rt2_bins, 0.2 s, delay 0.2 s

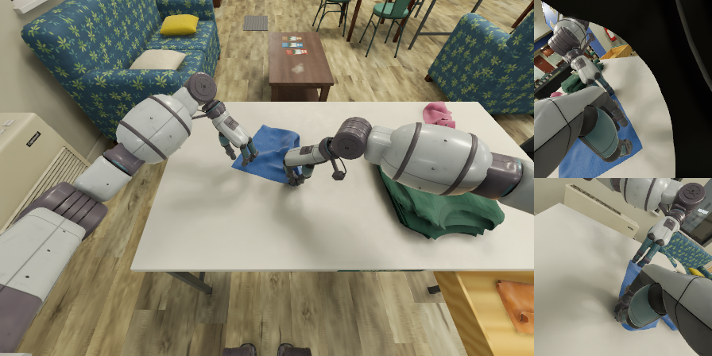R 602 -98 827, -1 1 -100, 40 91 0, 0, tips 21 48 154, 31 63 155, 6 61 155. L 681 99 848, -1 -2 -100, 46 89 -2, 28, tips 22 -34 153, 30 -82 155, 6 -82 154. Base. Head 0 55. Camera 191 0 1426, 57 0 -82, 0 -100 0

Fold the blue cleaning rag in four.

0 128 128 128 128 128 128 255 128 128 128 128 128 128 128 128 128 128 128 126 128 128 129 194 128 128 128 128 128 128 128 128 128 128 128 128 128 128
